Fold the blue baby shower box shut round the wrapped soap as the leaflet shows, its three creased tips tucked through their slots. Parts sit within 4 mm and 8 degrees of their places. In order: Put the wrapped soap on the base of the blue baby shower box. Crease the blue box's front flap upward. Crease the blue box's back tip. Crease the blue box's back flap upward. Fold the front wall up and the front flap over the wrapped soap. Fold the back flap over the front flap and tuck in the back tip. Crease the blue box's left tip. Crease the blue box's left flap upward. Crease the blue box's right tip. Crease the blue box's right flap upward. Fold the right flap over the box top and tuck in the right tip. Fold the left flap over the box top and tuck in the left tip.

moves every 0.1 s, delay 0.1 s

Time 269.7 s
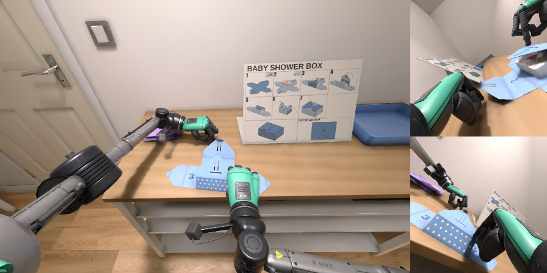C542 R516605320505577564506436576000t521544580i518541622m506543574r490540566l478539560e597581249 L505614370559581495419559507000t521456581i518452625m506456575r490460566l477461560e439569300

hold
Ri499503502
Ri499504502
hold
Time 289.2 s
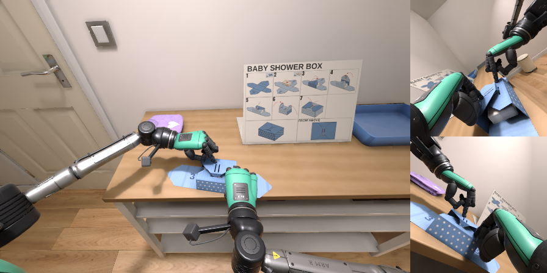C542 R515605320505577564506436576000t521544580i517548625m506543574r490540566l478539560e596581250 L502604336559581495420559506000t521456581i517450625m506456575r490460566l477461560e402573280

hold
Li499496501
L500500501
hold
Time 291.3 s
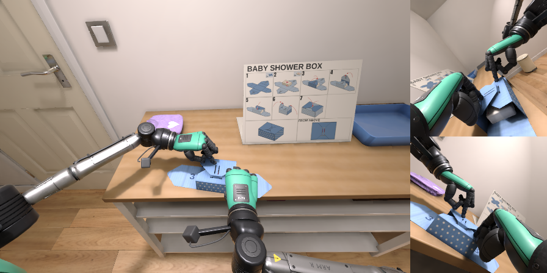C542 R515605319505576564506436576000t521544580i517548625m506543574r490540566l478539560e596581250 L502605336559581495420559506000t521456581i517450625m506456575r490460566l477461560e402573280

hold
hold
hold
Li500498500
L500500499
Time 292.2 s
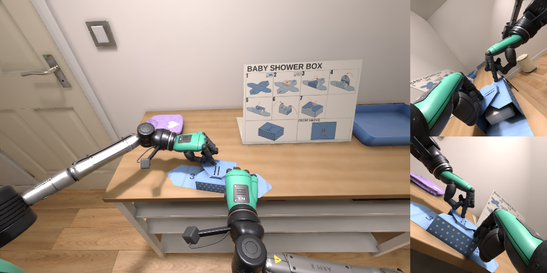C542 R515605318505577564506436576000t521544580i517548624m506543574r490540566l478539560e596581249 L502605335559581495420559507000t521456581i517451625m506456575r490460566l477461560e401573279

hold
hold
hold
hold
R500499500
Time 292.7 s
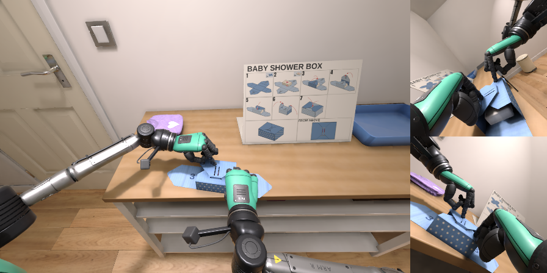C542 R515605318505577564506436576000t521544580i517548624m506543574r490540566l478539560e596581249 L502605334559581495420559507000t521456581i517450625m506456575r490460566l477461560e401573279

hold
hold
R500499500
hold
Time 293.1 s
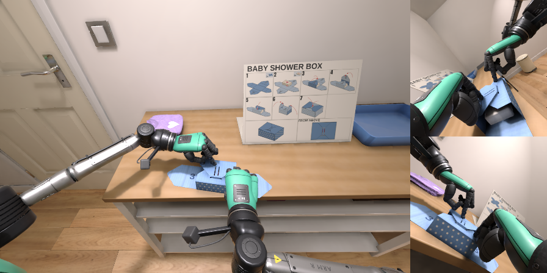C542 R515605318505577564506436576000t521544580i517548624m506543574r490540566l478539560e596581250 L502605335559581495420559507000t521456581i517450625m506456575r490460566l477461560e401573279

hold
hold
L500500500
L500501500
hold
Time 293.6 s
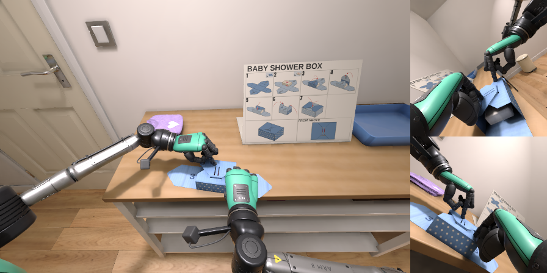C542 R515605318505577564506436576000t521544580i517548624m506543574r490540566l478539560e596581250 L502605335559581495420559507000t521456581i517450625m506456575r490460566l477461560e401573279

L500501500
L500501500
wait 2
Ri500499499 L500501500i499497500
hold
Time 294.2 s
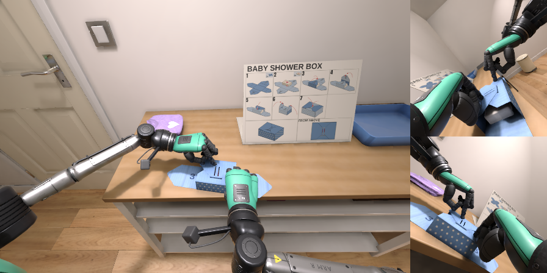C542 R515605318505577564506436576000t521544580i517547624m506543574r490540566l478539560e596581250 L502605335559581495420559507000t521456581i517450625m506456575r490460566l477461560e401573279

L500501500
Ri499503501
hold
Ri500499500 Li499498500
Ri500498500
Ri500499500 L500502500
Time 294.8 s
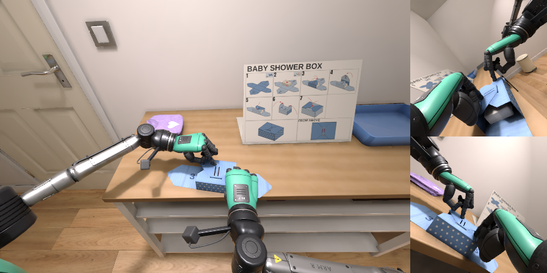C542 R515605318505577564506436576000t521544580i517549625m506543574r490540566l478539560e596581250 L502605335559581495420559507000t521456581i517450625m506456575r490460566l477461560e401573279

Ri500501500
Ri500499500
Ri500500501 Li499497500
Ri500498500
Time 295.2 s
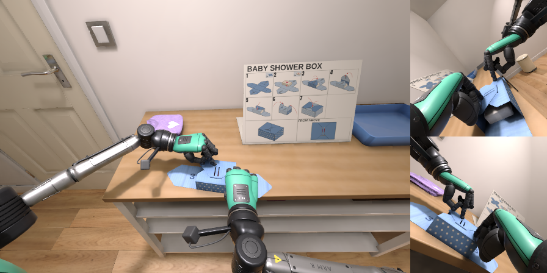C542 R515605318505576564506436576000t521544580i517548625m506543574r490540566l478539560e596581250 L502605335559581495420559507000t521456581i517450625m506456575r490460566l477461560e401573279

Ri500499500
hold
R499498498 L500499500500500501500
R497496495i500501500 L499495500
R492497487 L495490502500499503500
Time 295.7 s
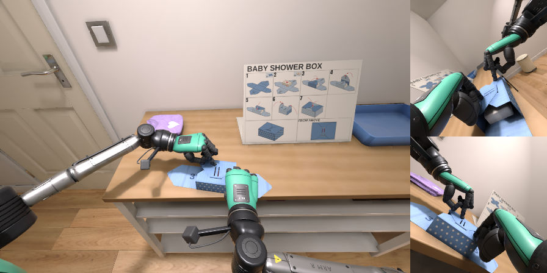C542 R515604318505577564506436576000t521544580i517547624m506543574r490540566l478539560e596581250 L502605335559581495419559507000t521456581i517450625m506456575r490460566l477461560e401573279

R489502480 L488485503500498505500i500498500
R489510482i500502501e492508499 L478484506501497509500i500501500
R492516490i500502501e493506500 L471486507501496513500i500499500
R497515501 L472490507502496515500i500499500
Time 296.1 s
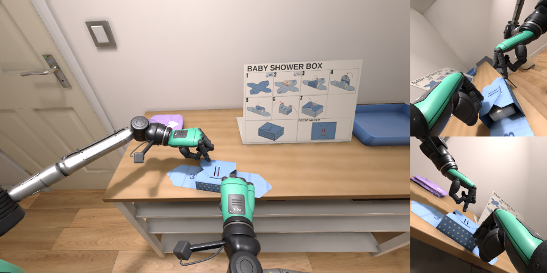C542 R511606311505576564506435576000t521544580i518547624m506543574r490540566l478539560e592584249 L495599337550586498414550504000t521456581i517452624m506456575r490460566l477461560e396565279

R501510509 L479495504502497516500
R503504513 L487500500503498516500i500502500
R503501515 L492502498504499517500i500503499
R503500514 L494504497504499517500i500501500
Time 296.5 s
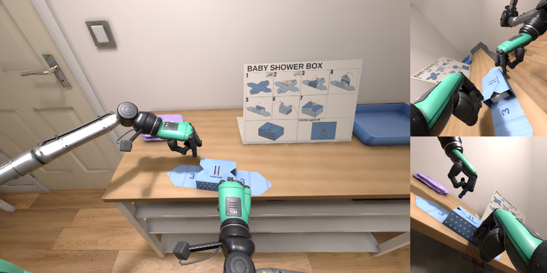C542 R511610314505576564506435576000t521544580i518548624m506543574r490540566l478539560e592585249 L486598338532595502405532502000t521456581i517452624m506456575r490460566l477461560e393559279

R501499512i499501500 L494504498504499516500i500499501
R497499504501498500500 L495503498503499513500
R490499495502497500500 L497502499503500509500
R480499487502496500500e491504504 L498501499502500505500
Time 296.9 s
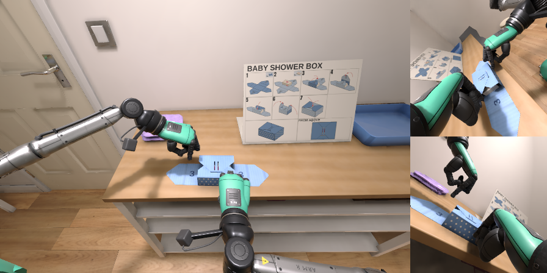C542 R511610318504576565504435576000t521544580i517546624m506543574r490540566l478539560e592584250 L483600337509599507400509501000t521456581i518453624m506456575r490460566l477461560e393556281

R470499485502495500500i500502501e482507508 Le500496501
R459499489e469511511
R450500494501498500500e456514512
R446501496e449513512
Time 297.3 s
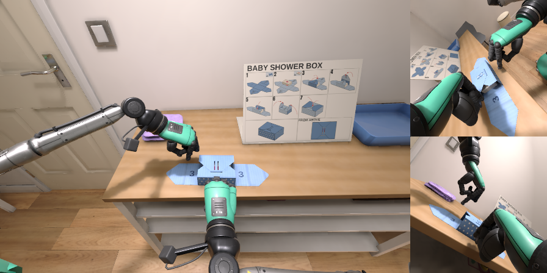C542 R499609313501574567501433574000t521544580i517548624m506543574r490540566l478539560e584587253 L482600337506599509400506502000t521456580i518454624m506456575r490460566l477461560e393555282

R448501496500500500500e449510509
R457500497e458506506
R470499498e470502503
R485499499
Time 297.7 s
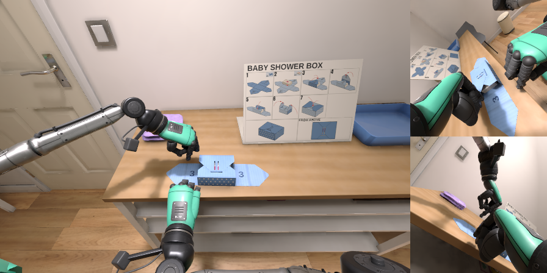C542 R476610312501574567500433574000t521544580i517548625m506543574r490540566l478539560e561591257 L482600337506599509400506502000t521456580i518454624m506456575r490460566l477461560e393555281

hold
R500500500 L501500500
hold
hold
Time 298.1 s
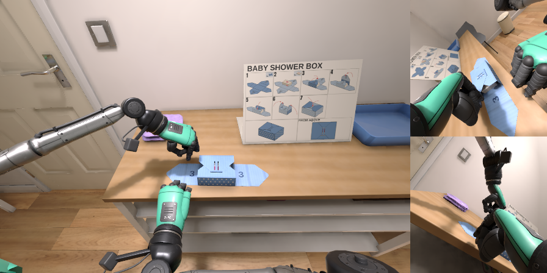C542 R474610312500574567500433574000t521544580i517548625m506543574r490540566l478539560e560591257 L482600337506599509400506502000t521456580i518454624m506456575r490460566l477461560e393555282

hold
Lt500500502i499496501
Lt500501516i498481504
Lt497518538i497467505
Lt495546540i497449500l501500500
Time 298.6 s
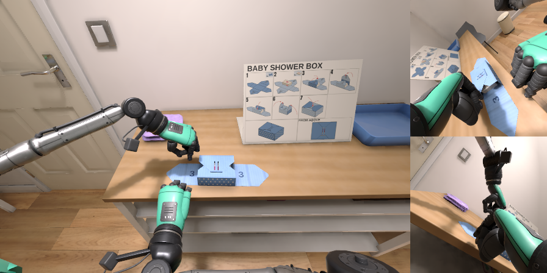C542 R474610312500574567500433574000t521544580i517548625m506543574r490540566l478539560e560591257 L482600337506599509400506502000t520456592i516444627m506456575r490460566l477461560e393555282

Lt496550523i500461497
Lt498536504i501474495l501500500
Lt499516498
Lt499507499
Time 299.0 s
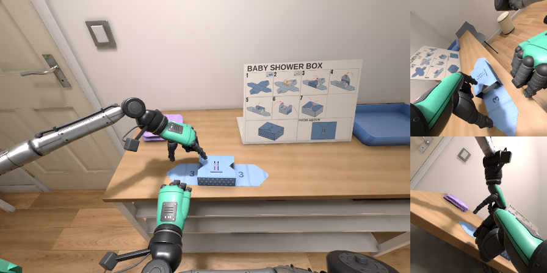C542 R474610312500574567500433574000t521544580i517548625m506543574r490540566l478539560e560591257 L482600337506599509400506502069t516510624i516395624m506456575r490460566l478461560e393555282

hold
L497501499t500490501i500505501
L491503499500501500500t500486502i499511502
L483508499t500486501i499512501
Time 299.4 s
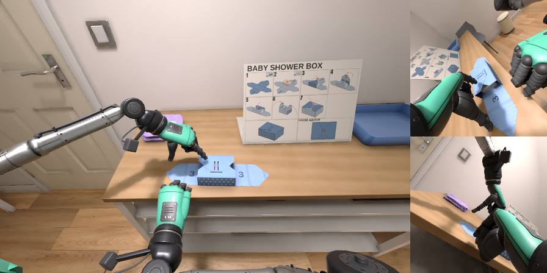C542 R474610312500574567500433574000t521544580i517548625m506543574r490540566l478539560e560591257 L481601337506599509400506502065t515507624i516398625m506456575r490460566l478461560e393555281

L475514498500502500500i500513495
L472520498i500511490
L474525499499502500500t500500498i501511484
L480527500t500501497i500505491
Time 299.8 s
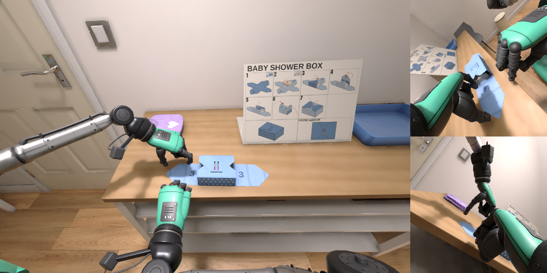C542 R474609312500574567500433574000t521544580i517548625m506543574r490540566l478539560e560591257 L470609336506599508400506505043t515496625i515419615m506456575r490460566l478461560e388553275

L489525500t500496493i500503493
L495520500t501489485i501502497
L499513499t501489484
L501508499t501491497i501505498m500500499r500499499l501500499
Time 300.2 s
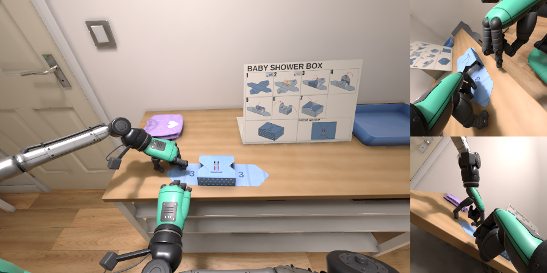C542 R474610312500574567500433574000t521544580i517548625m506543574r490540566l478539560e560591257 L467617336506600508400506505031t516485611i516422608m506456575r490460566l478461560e388555274

Lt500490503i502512497m500500497r500500497l501500497
L500500500t499504501i499499500m501500500r501500500l501500500
Lt500503495m500500501r500500501l500500501
Lt500505494
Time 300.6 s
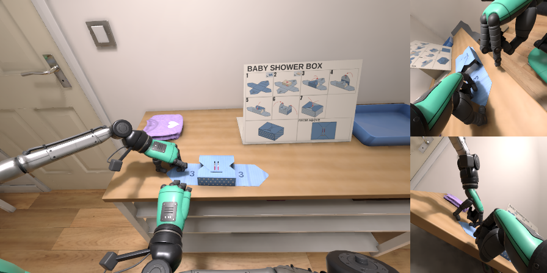C542 R474610312500574567500433574000t521544580i517548625m506543574r490540566l478539560e560591257 L467618336506599508400506505025t516482612i517427607m506456573r490460565l479461559e388555274

L500499500t500501495
L499495500t500500498
L498492500
L498492500
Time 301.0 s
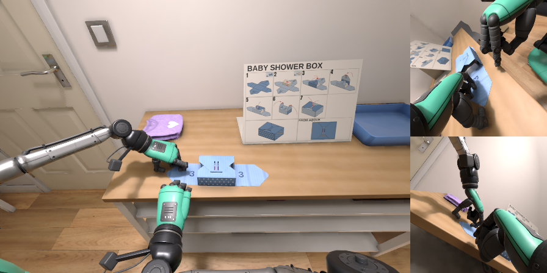C542 R474609312500574567500433574000t521544580i517548625m506543574r490540566l478539560e560591257 L466617336506599508400506505029t516484607i516423607m506456574r490460566l479461560e388555274

L499494500
hold
hold
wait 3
R500502511500501500500 L501503499
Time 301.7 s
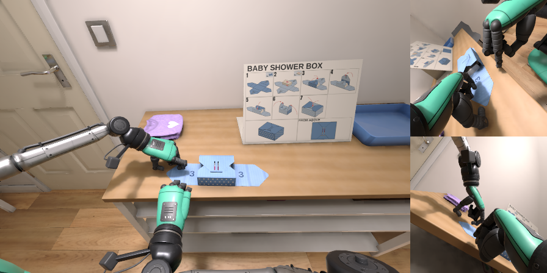C542 R474610312500574567500433574000t521544580i517548625m506543574r490540566l478539560e560591257 L466615336506600508400506505029t516484607i516423607m506456574r490460566l479461560e387554274

R500505522500502500500 L502507498
R501508528500502500500 L503509498
R501509528500502500500 L503509499
R501508520
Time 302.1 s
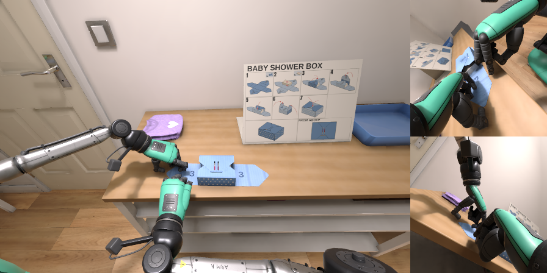C542 R474612321502574567502433574000t521544580i517548625m506543574r490540566l478539560e558590258 L467618336506600508400506505029t516484607i516423607m506456574r490460566l479461560e388556274

R501507510
R501505504
R500502501
hold
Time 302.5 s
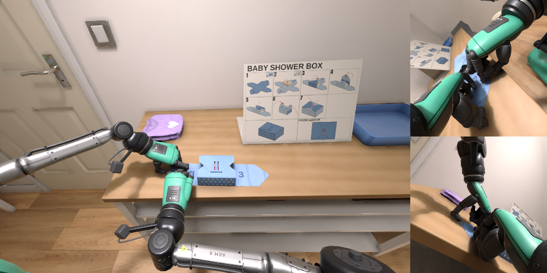C542 R474615325503574567503433574000t521544580i517548625m506543574r490540566l478539560e557590258 L467619336506600508400506505029t516483607i516423607m506456574r490460566l479461560e388556274

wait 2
R500500500 L500501499
R500501500 L500502500
R500502500 L500502500
R501502501 L500502500
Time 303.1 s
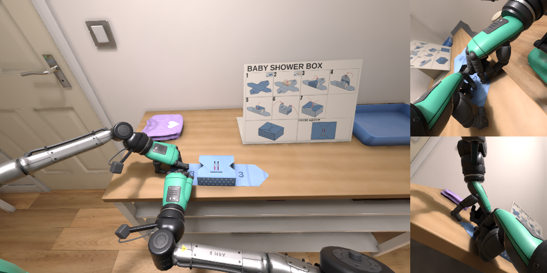C542 R474615325503574567503433574000t521544580i517548625m506543574r490540566l478539560e557591258 L467619336506599508400506505029t516483607i516423607m506456574r490460566l479461560e388556274

R501502501
Ri500499500 Lt500501500
hold
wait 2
R500502501 L503503500
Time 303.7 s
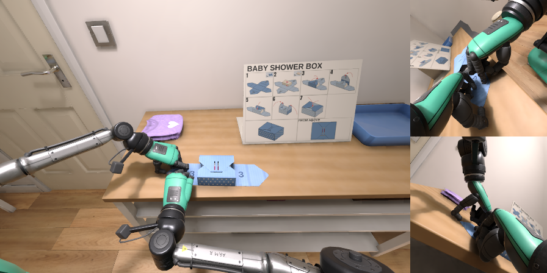C542 R474616325502574567503433574000t521544580i517548625m506543574r490540566l478539560e557591258 L467619336506600508400506505029t516483607i516423607m506456574r490460566l479461560e388556274

R500503501i499499500 L505502499
L506502499500500499500
L505502499
L504501499t500499500
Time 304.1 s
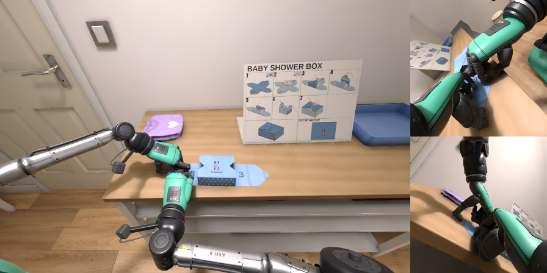C542 R474616326502574567503433574000t521544580i517549625m506543574r490540566l478539560e557591258 L469619336506599509400506505030t516485607i516423607m506456574r490460566l479461560e389556275

Ri500497499 L504500499
L504498500
L504496500t501498499
L504496499
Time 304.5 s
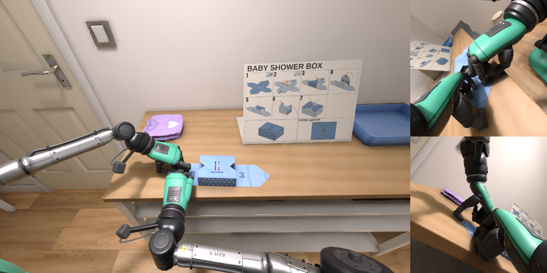C542 R474616325503574567503433574000t521544580i517549625m506543574r490540566l478539560e557591258 L469618336506599508400506505030t515485608i516423607m506456574r490460566l479461560e389556275

Ri500497499 L503497499t501497498
L500499499
L496502499
Ri500497499 L496505499t501498499
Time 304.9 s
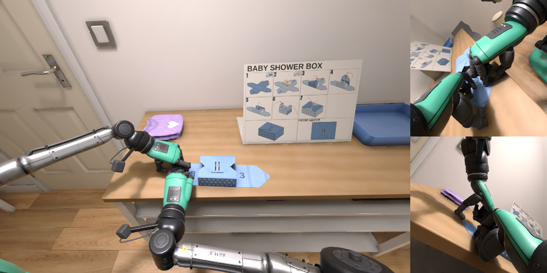C542 R474616326502574567503433574000t521544580i517549625m506543574r490540566l478539560e557591258 L468618335507599508400506505028t516482606i516423607m506456574r490460566l479461560e388556274

Ri500496499 L498505500
L502503501t500501500
L505501500t500502501
L505501500
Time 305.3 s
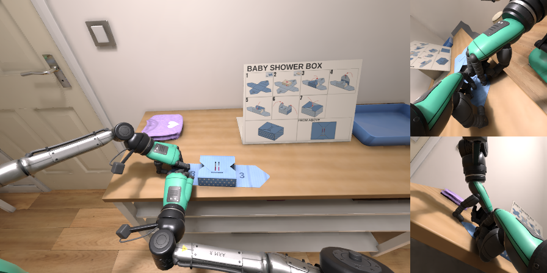C542 R474616326502574567503433574000t521544580i517548625m506543574r490540566l478539560e557591258 L468619336507599508400506505027t516482606i516423607m506456574r490460566l479461560e388556274

L503500500
L502499500t500501500
L503497500
Ri501495498 L503495500
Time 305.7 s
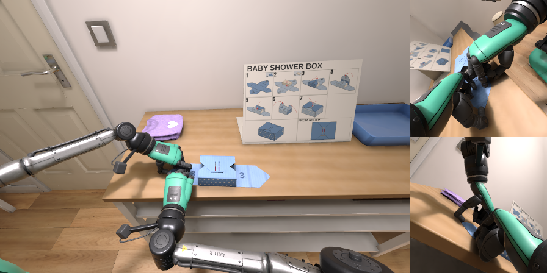C542 R474616326502574567503433574000t521544580i517548625m506543574r490540566l478539560e557591258 L470618335507599508400506505029t516484607i516423607m506456574r490460566l479461560e389557275

L504495500
Ri501495498 L505496500
Ri501494498 L506497500
L505499500
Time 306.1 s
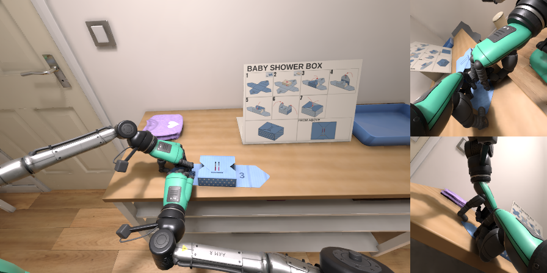C542 R474616326503574567503433574000t521544580i517548625m506543574r490540566l478539560e557591258 L472617335507599508400506505029t516484607i516423607m506456574r490460566l479461560e389557276

L505502500
Ri500496498 L505505500
L505506500
Ri500497499 L503505499
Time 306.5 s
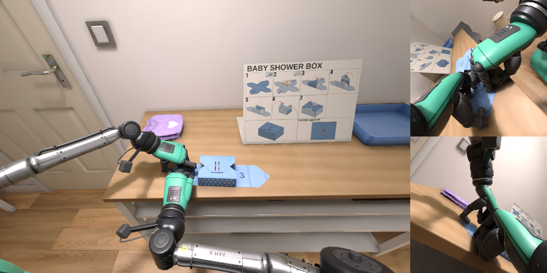C542 R474616326502574567503433574000t521544580i517547624m506543574r490540566l478539560e557591258 L474618335507599508400506505029t516484607i516423607m506456574r490460566l479461560e390558276

Ri500496499 L501503500
Ri500498499 L500502500
Ri500497499
R500503500
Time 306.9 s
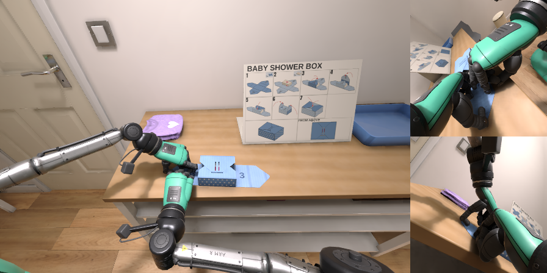C542 R474616326503574567503433574000t521544580i517548625m506543574r490540566l478539560e557591258 L474619335507599508400506505029t516484607i516423607m506456574r490460566l479461560e391559277

Ri501495498 Lt500499500
hold
L500501500
Ri500496499 L500499500
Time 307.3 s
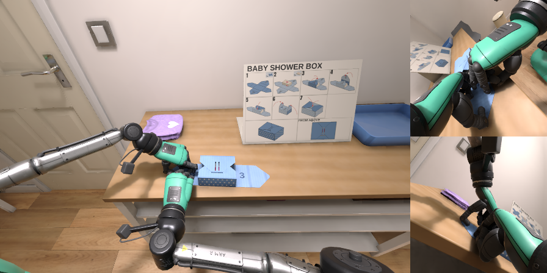C542 R474616326502574567503433574000t521544580i517548625m506543574r490540566l478539560e557591258 L474619335506599508400506505028t516483607i516423607m506456574r490460566l479461560e391559277

R500502500i500497499 L498496500
R500499500i500496499 L495495501t500501500
R501497500i501494498 L492496501
R506495500i501495498 L491498501
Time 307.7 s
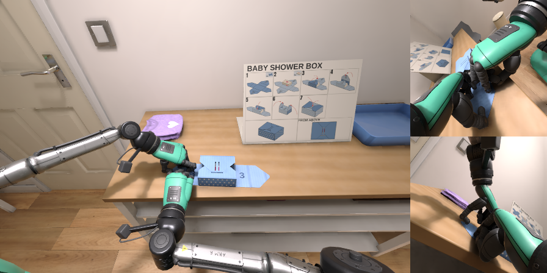C542 R474615325502574567503433574000t521544580i517547624m506543574r490540566l478539560e557591258 L473617335507599508400506505029t516483607i516423607m506456574r490460566l479461560e390558276

R511494499 L492500500
R517495497 L495500500
R519497497i500501500 L498500500
R513499498
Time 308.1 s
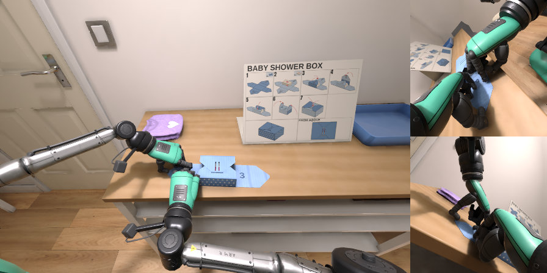C542 R481613325502574567503433574000t521544580i518544623m506543574r490540566l478539560e564591257 L470617335507599508400506505029t516484607i516423607m506456574r490460566l479461560e389557275

Ri500502501
R500500500
hold
R499500500i499502501
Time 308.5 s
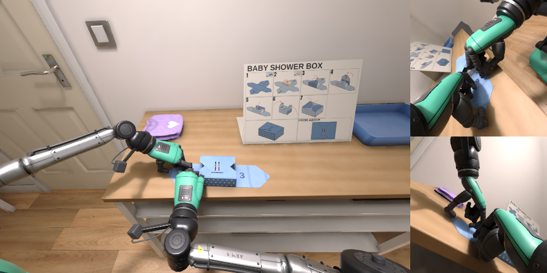C542 R482613325502574567503433574000t521544580i518546624m506543574r490540566l478539560e565591257 L470617335507599508400506505029t516484607i516423607m506456574r490460566l479461560e389557275

R493499499 L498499501
R486498498e487499504 L495499501
R483498498e484498504 L493500501
R484498500e485499503 L493501501
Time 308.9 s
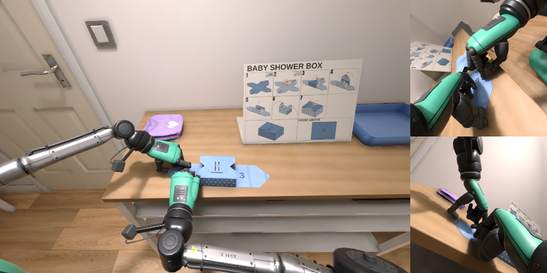C542 R477613324503574567503433574000t521544580i517546624m506543574r490540566l478539560e560590258 L469617336507599508400506505029t516484607i516423607m506456574r490460566l479461560e388556274

R490499500
hold
hold
hold
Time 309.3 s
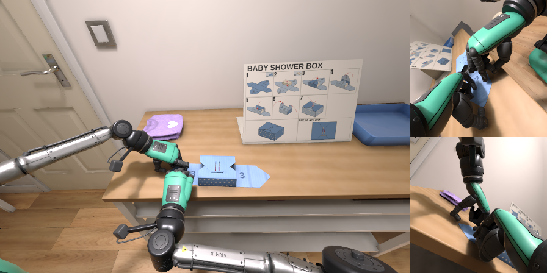C542 R475613324503574567503433574000t521544580i517546624m506543574r490540566l478539560e558590258 L468617336507599508400506505029t516484607i516423607m506456574r490460566l479461560e388556274

R501503501 L500502500
R501506503 L501503500
R501507504
R501506504 L501501500
